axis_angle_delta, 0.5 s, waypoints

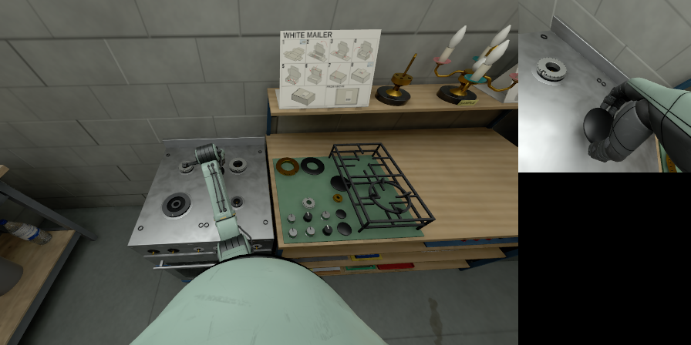R 701 198 951, 1 0 -100, 100 6 1, 70, tips 19 12 149, 31 100 150, 8 100 149, -14 52 68. Base. Head -1 50. Camera 107 -1 1641, 64 -1 -77, -2 -100 0

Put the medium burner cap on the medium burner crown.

position: 4.7 10.9 -0.4; rotation: 0.01 -0.08 -1.00 7.1; gripper: 5.5; thumb: 0.2 3.5 -0.6; index: -0.3 -1.9 -0.2; middle: 0.1 -1.7 -0.3; ring: 0.0 0.0 0.0
base: 0.0 0.0 0.0
